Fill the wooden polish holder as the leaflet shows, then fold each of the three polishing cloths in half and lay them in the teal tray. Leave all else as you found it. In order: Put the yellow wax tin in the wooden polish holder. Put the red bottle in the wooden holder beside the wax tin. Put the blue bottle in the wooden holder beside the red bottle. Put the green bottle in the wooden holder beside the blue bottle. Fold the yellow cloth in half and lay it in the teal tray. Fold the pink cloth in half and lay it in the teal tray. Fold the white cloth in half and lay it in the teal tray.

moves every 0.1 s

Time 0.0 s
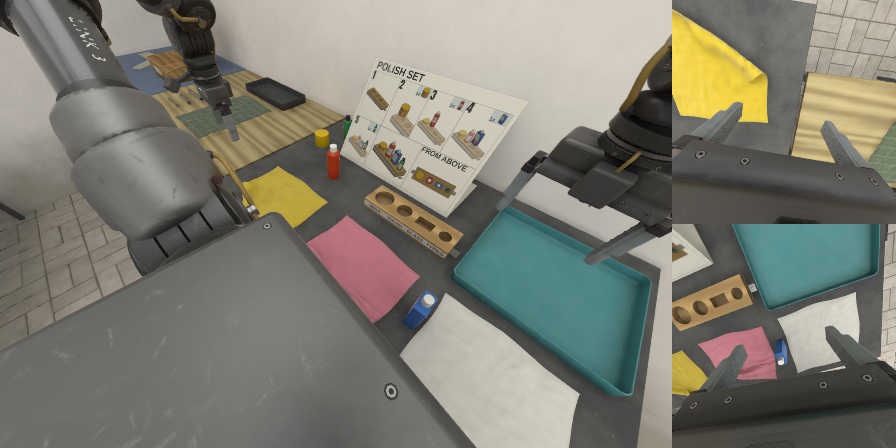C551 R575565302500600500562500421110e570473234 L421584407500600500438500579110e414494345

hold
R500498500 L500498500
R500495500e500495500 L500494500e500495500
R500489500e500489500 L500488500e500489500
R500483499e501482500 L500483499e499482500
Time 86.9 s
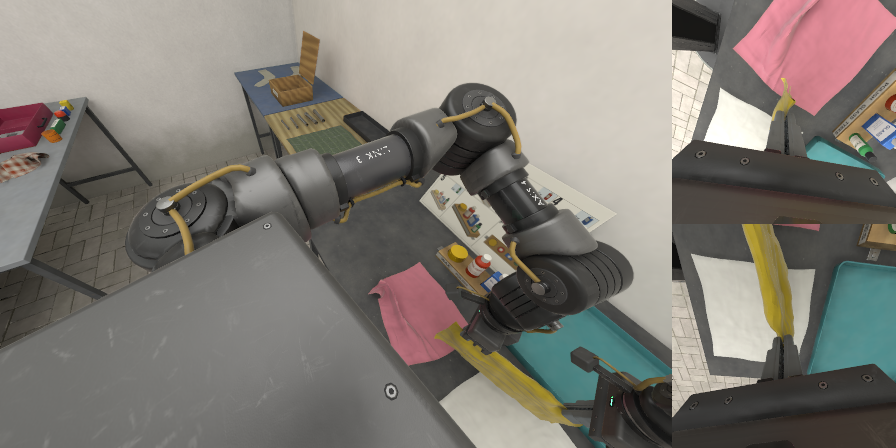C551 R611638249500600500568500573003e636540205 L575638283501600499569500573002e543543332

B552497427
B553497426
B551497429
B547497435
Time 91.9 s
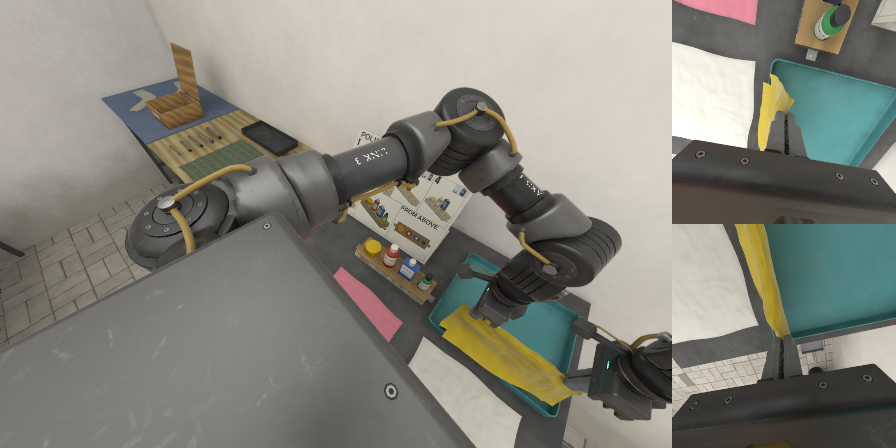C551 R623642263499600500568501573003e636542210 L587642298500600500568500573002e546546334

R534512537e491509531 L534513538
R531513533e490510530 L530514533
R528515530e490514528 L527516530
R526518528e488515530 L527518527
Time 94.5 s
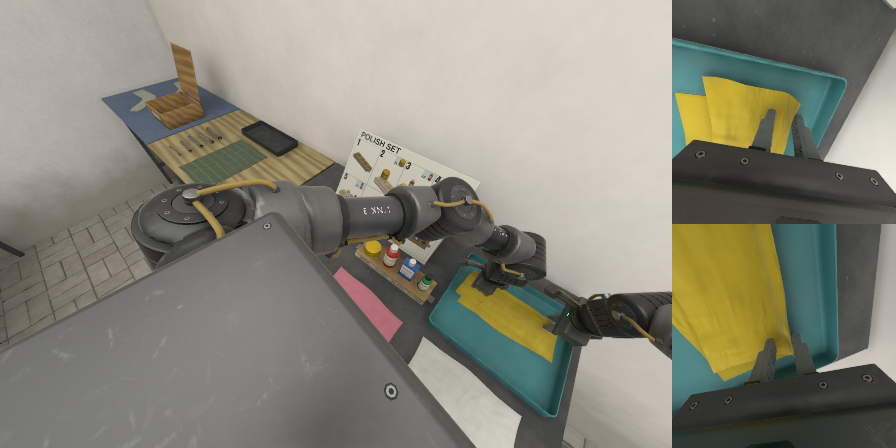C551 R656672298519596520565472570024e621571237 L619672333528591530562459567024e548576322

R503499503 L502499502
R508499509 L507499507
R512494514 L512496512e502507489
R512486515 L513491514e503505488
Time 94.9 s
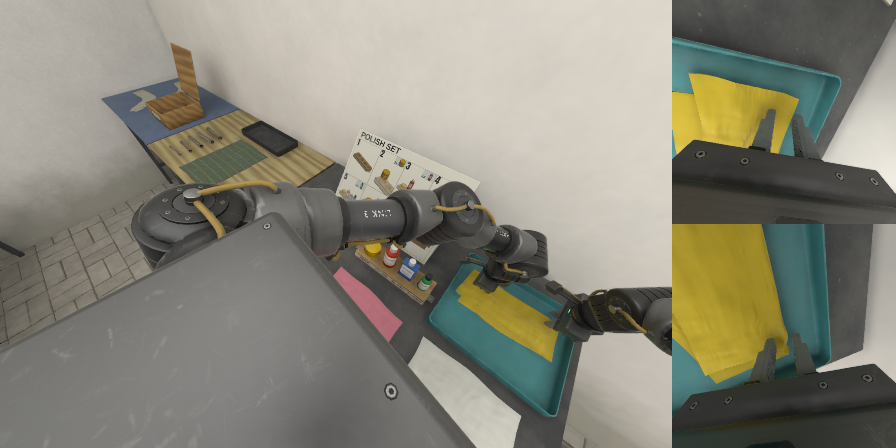C550 R659671301519596521565472570024e618572241 L622671335528591530562459567024e549577319

R508472511 L510479513e504492498
R499459505 L505465508
R484459498499502501508e518465485 L495458502500500500508
R465470492498504502500e518471482 L481459498498502502500
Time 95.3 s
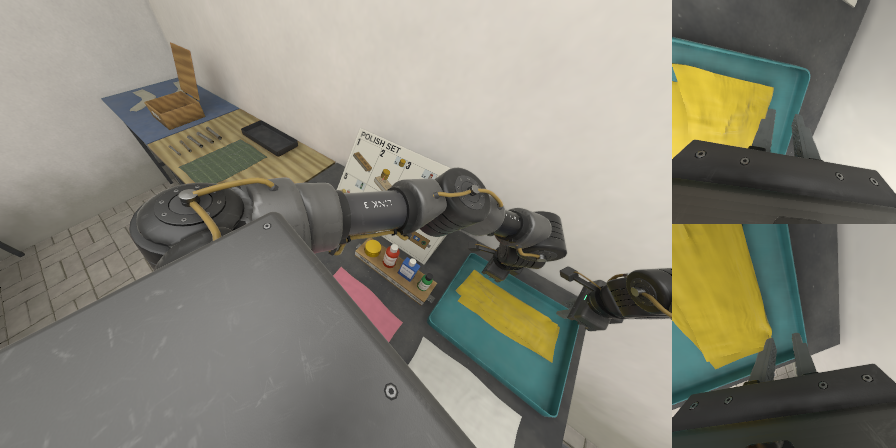C551 R658658304519596520566472570024e620563240 L624660338528591530562459567024e549570324

R451483489497505504514e514481484 L469465496496504504519
R446488488497505504500 L460471496495505505500
R444492488496505504507 L455477494495506505511
R444492487496506503500 L451481493495506505500
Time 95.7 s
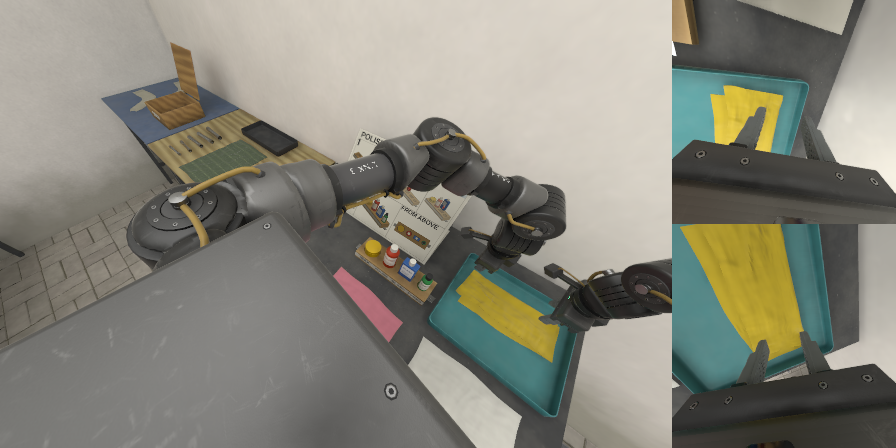C551 R639652299516598515572478566045e625556234 L610648336525594523569466564054e541558342

R444493487497506504506 L450485493495506506500e473483535
R444493487497506504500 L449489494495505507500e475485530
R444493487497505504503e496498508 L448493494496506507500
R445494487496505504500e494499510 L447499494496506507500
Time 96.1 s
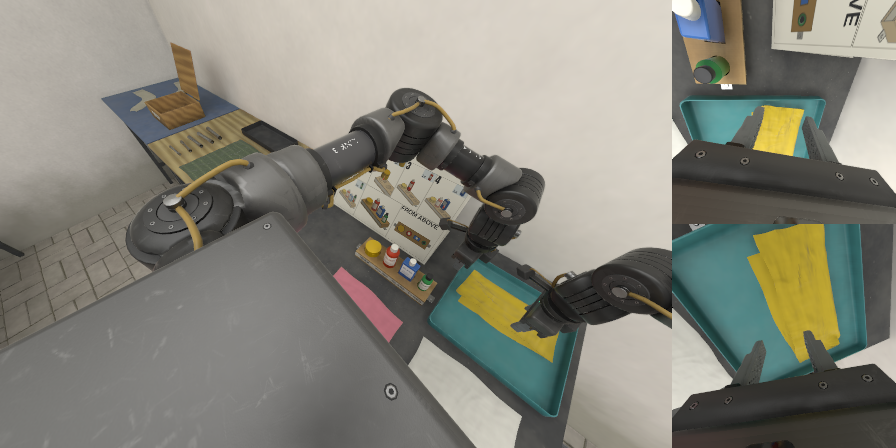C551 R617648294513599510578484561054e625555235 L590642334519597516576475560054e531551354

R445491489497506504500e492495513 L447498495496506507500
R443493488497506504500e489489517 L446500494495505507500e477490520
R443493488497505504500e487488519 L446499494495505507500e476487519
R444492487497505505500e485486521 L447499494496505507500e475490518
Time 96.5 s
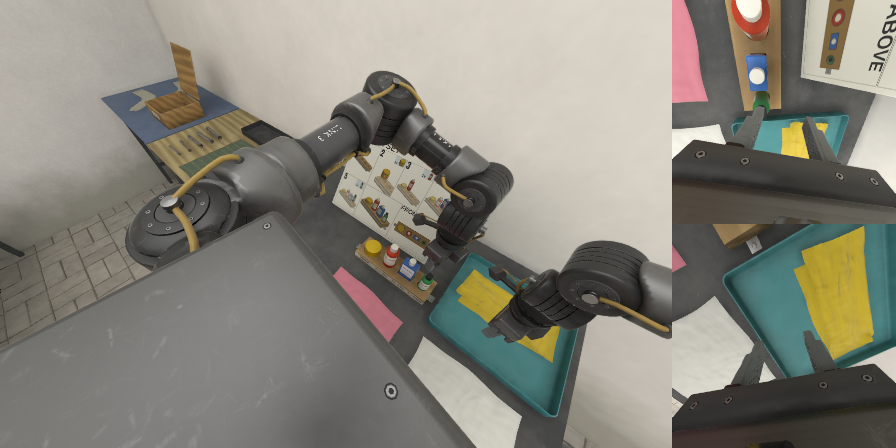C551 R595645289508599506583490555054e621551241 L570641332512599509582485556054e521548363

R444494486497506505500 L446501494496506507500
R445491488497506504500e482489522 L448499495496506506500e485500511
R447492489498505504500e479488523 L451499495496505506500
R453493490498504503500e478483523 L457499496496504505500
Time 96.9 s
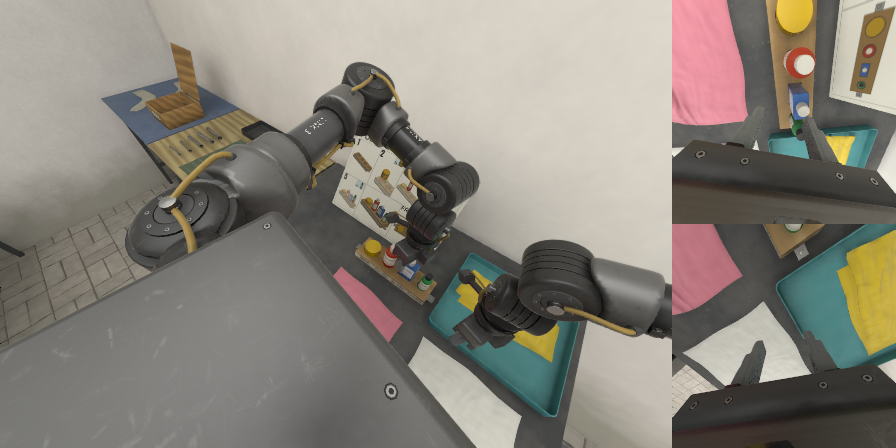C551 R573643284503600502587496549054e614547250 L549641329505600504587494549054e511547369

R461495491498504503500e481491518 L465500496496504504500
R472496493498503503500e486497512 L475500497498503503500
R483498496 L486500498499502502500
L495499499
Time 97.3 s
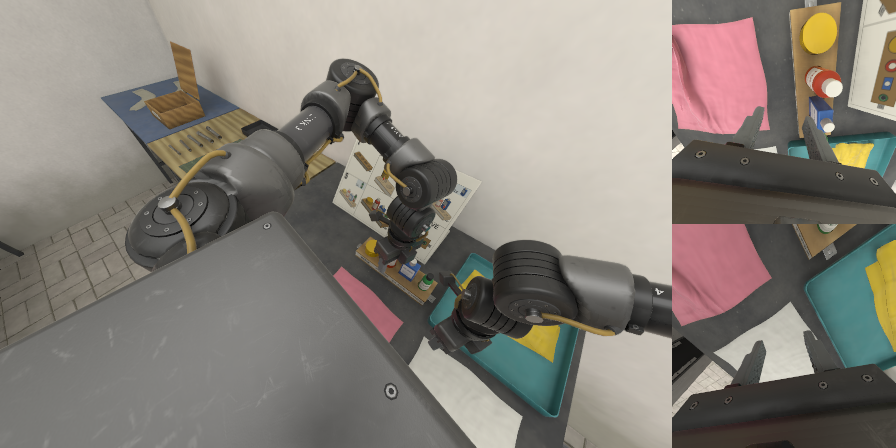C551 R561640281500600500589500545054e609544255 L539641328501600500589499546054e506547372

hold
L500500500500500501500
hold
hold
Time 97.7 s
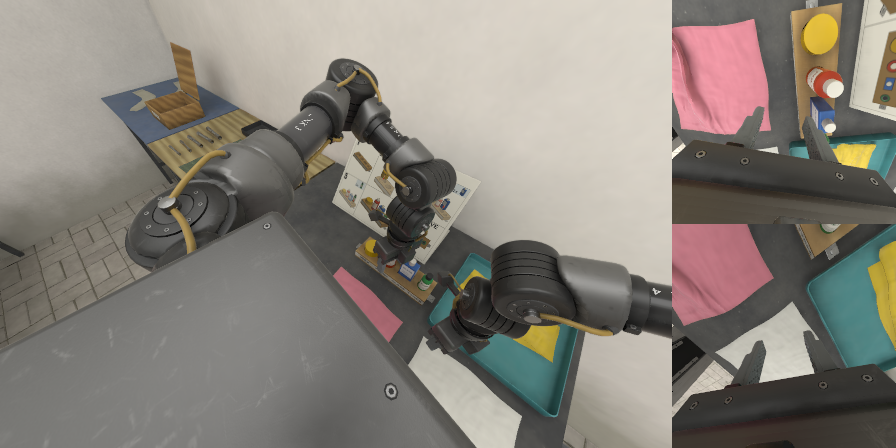C551 R560641281500600500589500546054e608544255 L538641328500600500589500546054e505547372

B499500501
L500500499 B494500510
B484500525
R497499500 L497499500 B472499541
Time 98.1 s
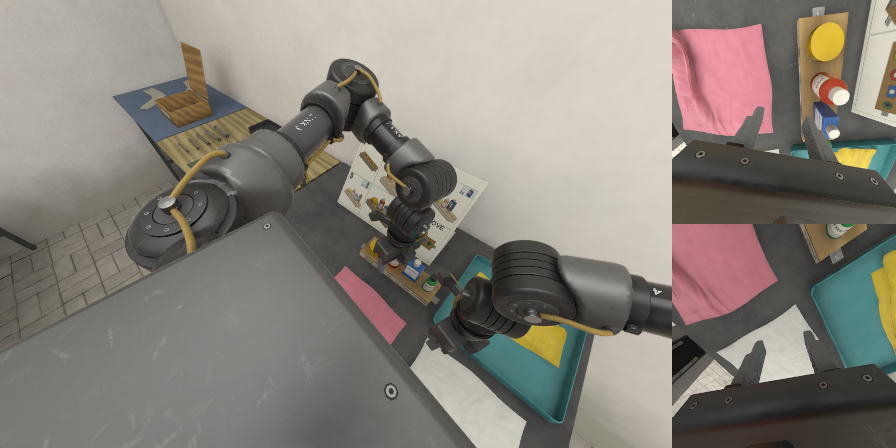C551 R560641281499600500589501546054e606544255 L537641328499600500589500546054e503547372

B463499550
R494497499 L494498499 B459498556
B459498559
B463499554
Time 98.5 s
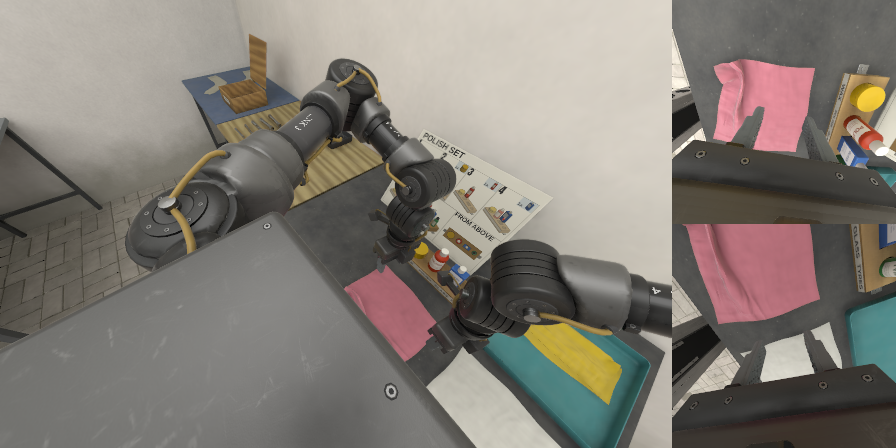C551 R561640282500600500589500546054e606544256 L538641329500600500589500546054e501547371

B470500541
R503501500 B481500527
hold
R503501500 L504501500
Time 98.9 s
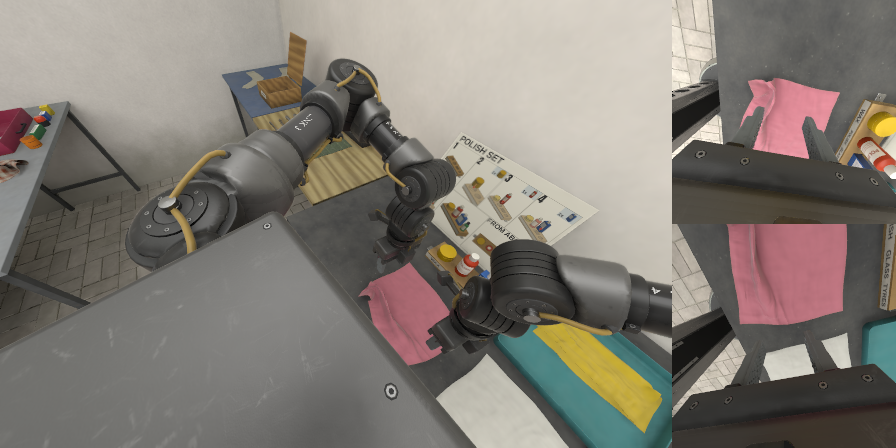C550 R561640282500600500589500546054e609544256 L539640329501600500589499546054e507547373

hold
hold
hold
hold
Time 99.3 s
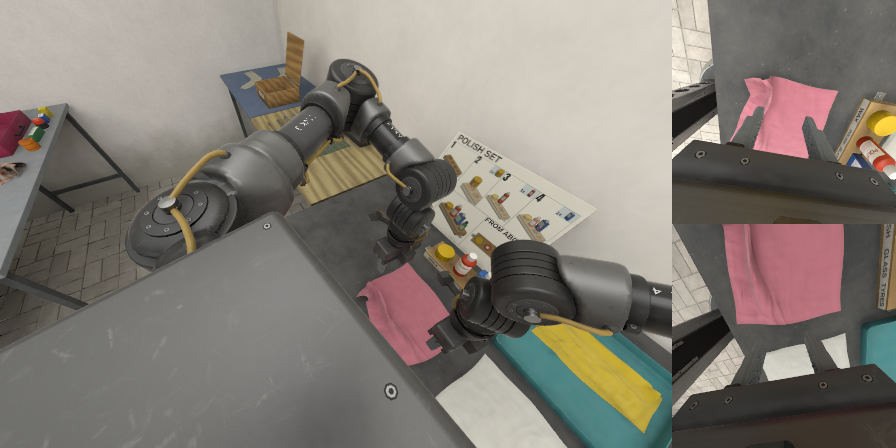C551 R560641281500600500589500546054e607544255 L538641328500600500589500546054e505547372

hold
hold
hold
hold
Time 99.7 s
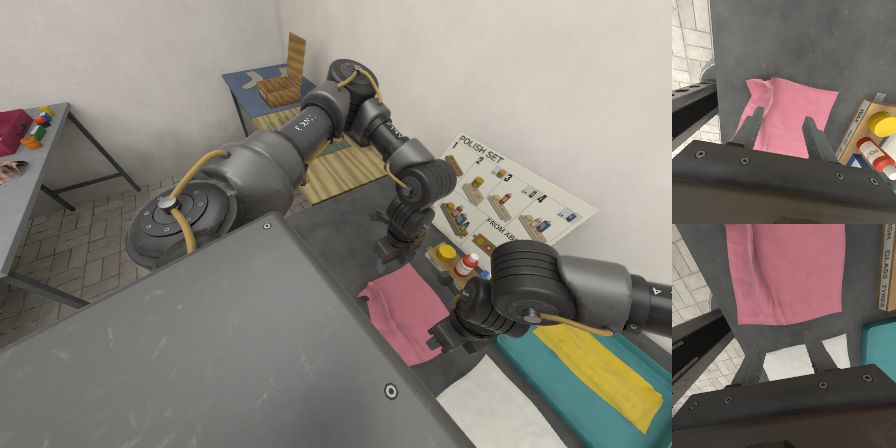C551 R560640282500600500589500546054e608544255 L538641328500600500589500546054e505547372

hold
R501505506501500500497 L500505498499500499488
R505511515 L502512497498500499461
R510520526502500501500 L505522496496500498500
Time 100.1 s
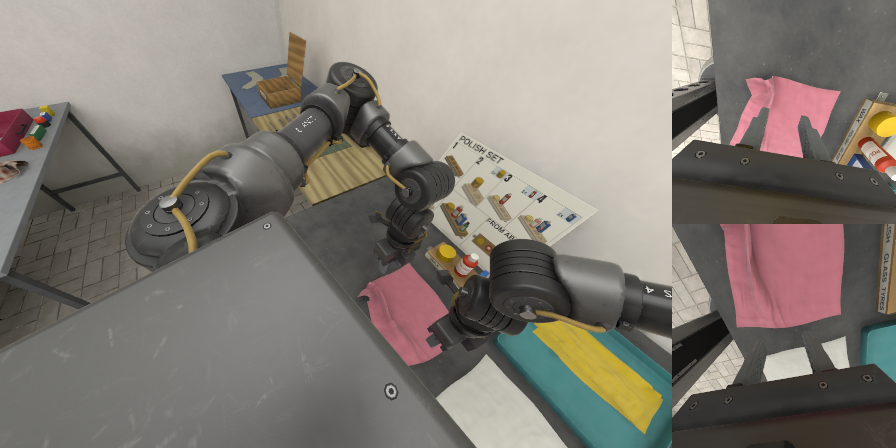C550 R561642284500600501589500546051e608546256 L539643328501600499589500546035e506549373

R512526534503500502489 L508528495495501497465
R514531539504501502500 L508535493493501497500
R514532542504501502500 L508538491493501496500
R515533543505500501500 L507538491493500496500
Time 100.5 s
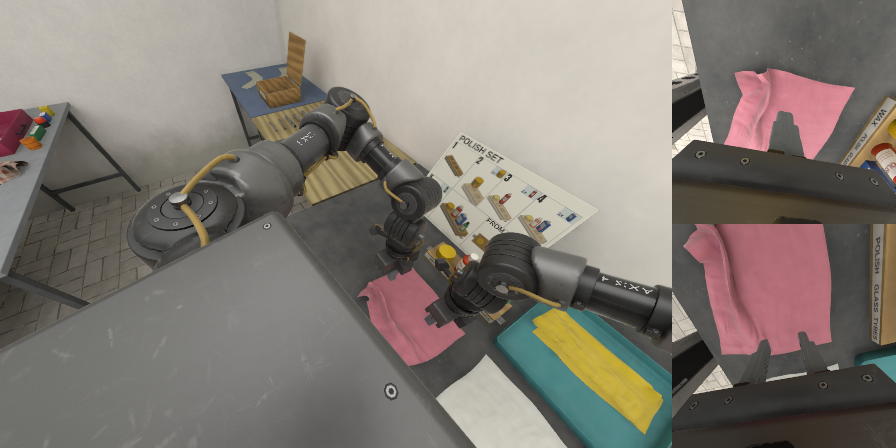C551 R566654299497600505589501545040e606556257 L542656325504599490589500545000e502561373

R515533543505500501500e484523510 L507536492494500496500e494528498
R514531539505500501500 L505529495495500497500e494522498
R512529533504501501500 L504524496497500498500
R508527522 L502520498
